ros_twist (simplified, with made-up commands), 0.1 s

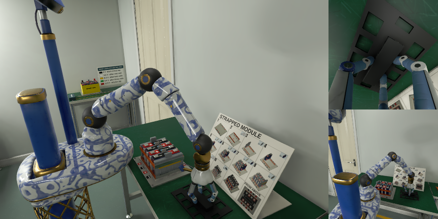R 386 -395 20, -1 0 -100, 100 6 -1, 48, tips 0 -32 148, 28 16 147, -28 16 147. Base. Camera -28 -965 665, 40 85 -34, 90 -44 -6

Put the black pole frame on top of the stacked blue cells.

twist: {linear: {x: -0.005, y: 0.000, z: -0.002}, angular: {x: 0.00, y: 0.00, z: 0.00}}
gripper: {position: 0.042}
thumb: {thumb_x: 0.000, thumb_y: 0.037, thumb_z: -0.012}
index: {index_x: 0.000, index_y: 0.000, index_z: 0.000}
middle: {middle_x: 0.000, middle_y: 0.000, middle_z: 0.000}
cmd_vel: {linear: {x: 0.000, y: 0.000}, angular: {z: 0.00}}
